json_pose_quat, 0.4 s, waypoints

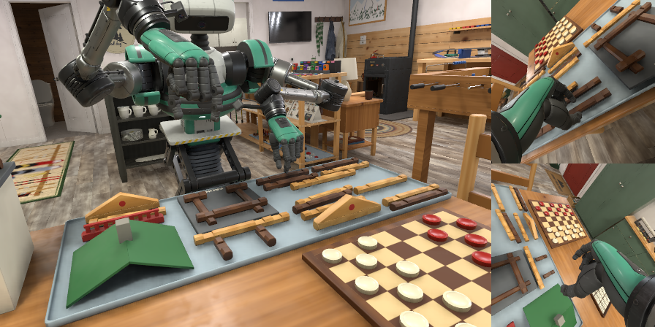R 697 -194 257, 0 0 -100, 82 57 0, 42, tips 15 8 125, 15 86 126, 6 44 74, -10 40 66, -22 39 59. L 488 86 45, 1 0 -100, -100 0 -1, 12, tips 15 -28 124, 16 -66 125, 6 -44 74, -10 -40 66, -21 -39 59. Base. Camera 1216 -326 340, -88 36 -32, 40 91 -6
{"right": {"position": [0.697, -0.194, 0.257], "rotation": [0.000, -0.462, -0.887, -0.001], "gripper": 0.042, "thumb": [0.015, 0.008, 0.125], "index": [0.015, 0.086, 0.126], "middle": [0.006, 0.044, 0.074], "ring": [-0.010, 0.040, 0.066], "little": [-0.022, 0.039, 0.059]}, "left": {"position": [0.488, 0.086, 0.045], "rotation": [0.001, -0.707, 0.707, -0.004], "gripper": 0.012, "thumb": [0.015, -0.028, 0.124], "index": [0.016, -0.066, 0.125], "middle": [0.006, -0.044, 0.074], "ring": [-0.010, -0.040, 0.066], "little": [-0.021, -0.039, 0.059]}, "base": [0.000, 0.000, 0.000]}

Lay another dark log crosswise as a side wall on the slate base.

{"right": {"position": [0.697, -0.194, 0.256], "index": [0.014, 0.086, 0.126], "ring": [-0.010, 0.040, 0.065], "little": [-0.021, 0.039, 0.059]}, "left": {"position": [0.490, 0.086, 0.021], "rotation": [0.002, -0.707, 0.708, 0.000], "little": [-0.020, -0.040, 0.058]}}
